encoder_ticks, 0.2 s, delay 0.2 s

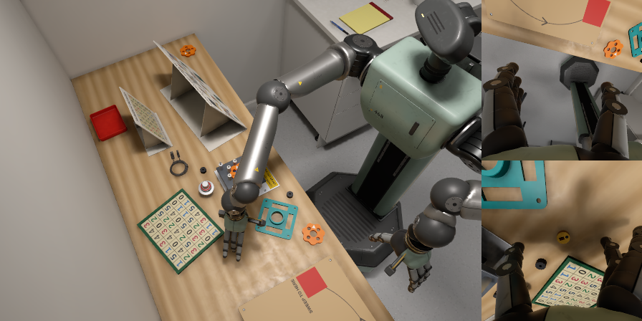R joints 99 6 -125 54 -66 27 101, 669 -112 38, -1 0 -100, 76 65 0, 126, tips 0 -73 146, 23 103 129, 0 72 147, -23 101 131. L joints 151 47 -132 120 -78 36 -118, 440 283 277, 0 0 -100, 0 -100 0, 126, tips 0 76 145, 23 -74 147, 0 -74 147, -23 -74 147. Torso joints 695. Base. Camera 888 263 1222, -29 -43 -86, -80 61 -4
3179,2112,625,2667,1293,2359,3198,126,0,-73,146,23,103,129,0,72,147,-23,101,131,3766,2584,549,3412,1159,2461,703,126,0,76,145,23,-74,147,0,-74,147,-23,-74,147,695,0,0,2048

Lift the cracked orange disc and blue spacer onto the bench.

3266,2190,600,2829,1315,2363,2803,99,0,-59,145,23,103,128,0,55,146,-23,103,129,3762,2586,548,3414,1162,2456,705,126,0,76,145,23,-74,147,0,-74,147,-23,-74,147,698,0,0,2048
